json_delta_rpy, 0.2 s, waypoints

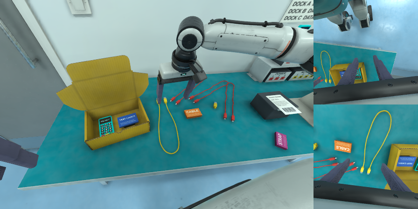R 485 -221 124, 19 0 -98, 10 99 2, 105. L 316 197 232, 5 -14 -99, 0 99 -14, 50. Base. Head -20 46. Camera 146 -27 485, 65 -24 -72, -34 -94 0

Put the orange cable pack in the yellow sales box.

{"right": {"position": {"x": -10.7, "y": -53.1, "z": -6.8}, "rotation": {"roll": -0.1, "pitch": 5.9, "yaw": -2.0}}, "left": {"position": {"x": 0.1, "y": -0.2, "z": 0.3}, "rotation": {"roll": 0.1, "pitch": 0.0, "yaw": 0.0}}, "base": {"forward": -0.2, "left": 0.0, "turn_left": 0.0}}
